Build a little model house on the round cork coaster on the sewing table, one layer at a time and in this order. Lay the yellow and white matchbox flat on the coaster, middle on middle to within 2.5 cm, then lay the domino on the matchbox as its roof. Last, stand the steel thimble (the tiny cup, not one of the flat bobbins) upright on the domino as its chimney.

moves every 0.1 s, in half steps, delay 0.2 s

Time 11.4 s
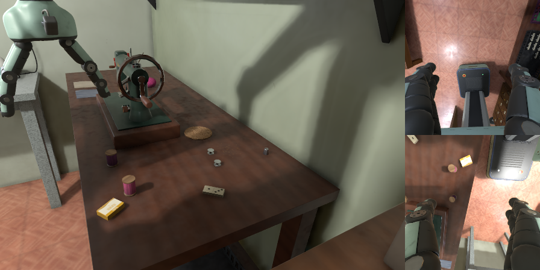C527 R427548379500600500419500442153t500408677i515590678m485590678e446420314 L300555373500600500581500558152t500592677i515409678m485409678e302441296

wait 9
R502502499500502500500
R506514495500510500500t500504500i500497500m500497500
R514528488498518501500t500507500i500493500m500493500
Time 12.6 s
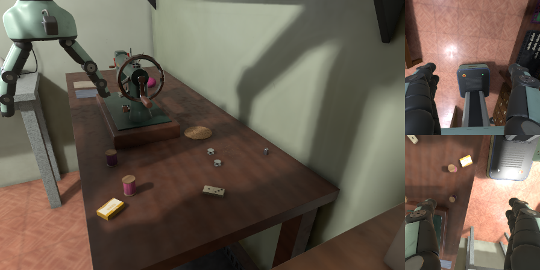C527 R427548379500600500419500442153t500408677i515590678m485590678e446420314 L300555373500600500581500558152t500592677i515409678m485409678e302441296

R520540486500524503500t500510500i500490500m500490500
R523546484500528503500t500510500i500490500m500490500
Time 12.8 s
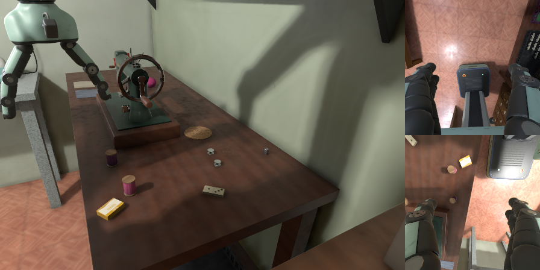C527 R428549379500600500416500446153t500411677i515588678m485588678e446421315 L300555373500600500581500558152t500592677i515409678m485409678e302441296

R523546484500530503500t500509500i500490500m500490500
R521546482498530504500t500507499i500490499m500490499
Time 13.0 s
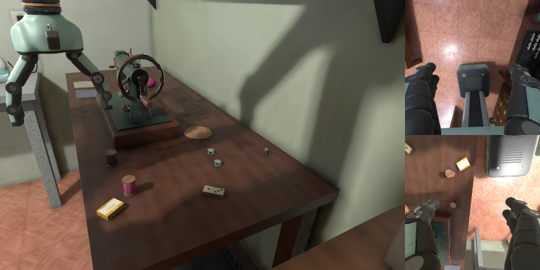C527 R430554377499600500411499454141t500417677i515581679m485581679e446421316 L300555373500600500581500558152t500592677i515409678m485409678e302441296

R523546484500530503500t500506499i500490499m500490499
R524546482498530501500t500506500i500490500m500490500
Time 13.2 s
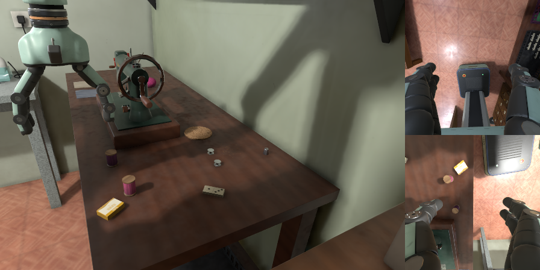C527 R432559375497600499407497464129t500423677i515575679m485575679e447421319 L300555373500600500581500558152t500592677i515409678m485409678e302441296

R524544482498530501500t500507500i500490500m500490500
R521546482497530503500t500508500i500489500m500489500
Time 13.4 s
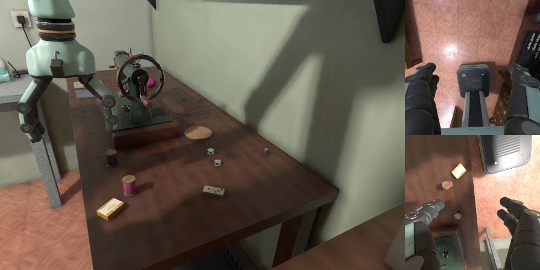C527 R435564373496600499403496474119t500427676i515568678m485568678e447422322 L300555373500600500581500558152t500592677i515409678m485409678e302441296

R521546482498530501500t500508500i500488500m500488500
R523546484498530501500t500508500i500488500m500488500
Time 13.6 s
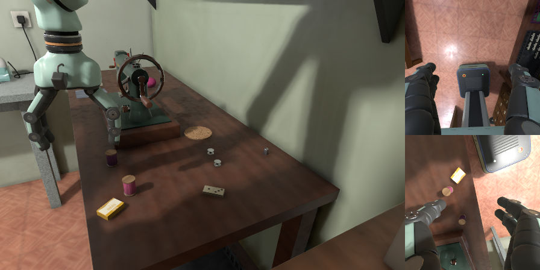C527 R437569372495600499401495485109t500431677i515562678m485562678e448423325 L300555373500600500581500558152t500592677i515409678m485409678e302441296

R523546484498530501500t500508500i500488498m500488498
R524546482497530503500t500509500i500489493m500489493
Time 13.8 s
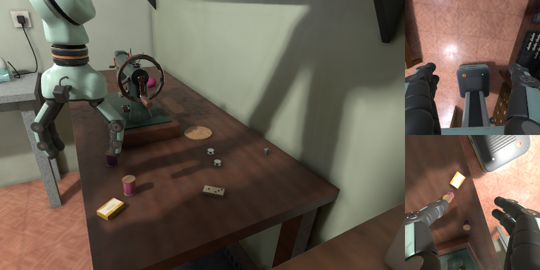C527 R439574370495600499400495496097t500436677i515555678m485555678e449425329 L300555373500600500581500558152t500592677i515409678m485409678e302441296

R524546482497530503500t500509500i500489488m500489488
R523544484498530501500t500509500i500490485m500490485
